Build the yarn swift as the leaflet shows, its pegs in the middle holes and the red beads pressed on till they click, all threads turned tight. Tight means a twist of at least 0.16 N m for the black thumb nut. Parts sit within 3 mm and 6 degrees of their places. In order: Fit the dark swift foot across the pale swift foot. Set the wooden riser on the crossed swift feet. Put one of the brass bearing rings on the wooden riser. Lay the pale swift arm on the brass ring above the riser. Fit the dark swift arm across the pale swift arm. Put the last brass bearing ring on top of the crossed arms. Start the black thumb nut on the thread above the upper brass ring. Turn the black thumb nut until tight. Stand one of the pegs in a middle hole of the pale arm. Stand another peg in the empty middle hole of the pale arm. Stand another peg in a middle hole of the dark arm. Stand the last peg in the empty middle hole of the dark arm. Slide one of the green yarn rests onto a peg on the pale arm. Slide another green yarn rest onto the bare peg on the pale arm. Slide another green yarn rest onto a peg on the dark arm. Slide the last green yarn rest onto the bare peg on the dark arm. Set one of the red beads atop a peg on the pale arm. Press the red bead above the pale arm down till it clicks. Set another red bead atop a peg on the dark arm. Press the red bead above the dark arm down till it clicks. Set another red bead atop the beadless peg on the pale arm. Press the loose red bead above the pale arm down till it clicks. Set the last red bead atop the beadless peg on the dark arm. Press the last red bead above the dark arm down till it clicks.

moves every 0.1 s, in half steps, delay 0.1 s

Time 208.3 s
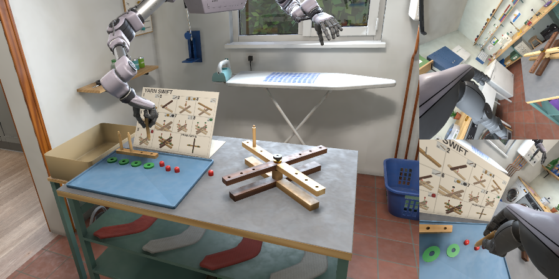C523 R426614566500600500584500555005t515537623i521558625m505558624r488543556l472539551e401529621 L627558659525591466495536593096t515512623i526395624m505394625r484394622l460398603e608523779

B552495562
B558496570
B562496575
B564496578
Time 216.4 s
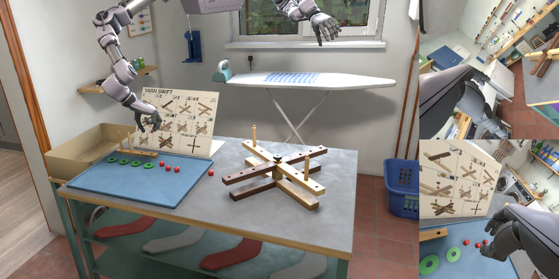C523 R420619575500600500595501531030t515524624i522569625m505569625r489540566l473538559e388520619 L620558652525591466496536593096t515512623i526395624m505394625r484394622l460398603e603523773

B455504445
B462503454
B471501465
B481500477
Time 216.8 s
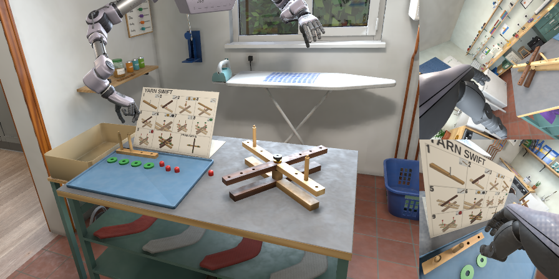C523 R395619604500600500599500517030t515524624i522569625m505569625r489540566l473538559e368520656 L604558650519591463510536593096t515512623i526395624m505394625r484394622l460398603e605523772

B491500490
hold
hold
hold
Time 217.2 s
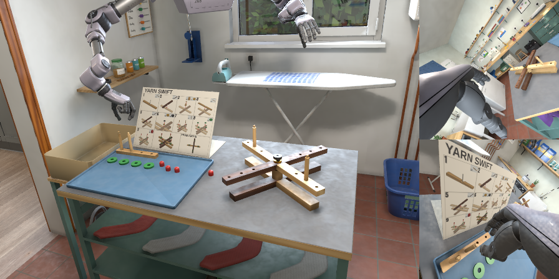C523 R390619609500600500599500514030t515524624i522569625m505569625r489540566l473538559e364520666 L601558650518591462513536592096t515512623i526395624m505394625r484394622l460398603e605523772

R500500500
hold
hold
R500522500
R501544498
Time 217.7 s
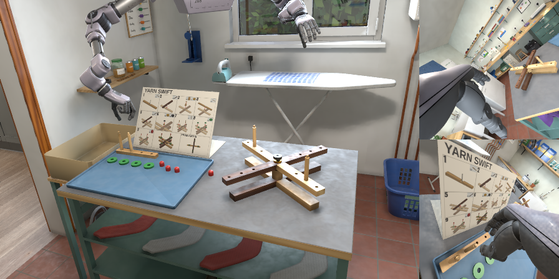C523 R390619609499600500599501514030t515524624i522569625m505569625r489540566l473538559e364520665 L600558650518591462513536592096t515512623i526395624m505394625r484394622l460398603e605523772

R504556499
R503550497
R501532498
hold
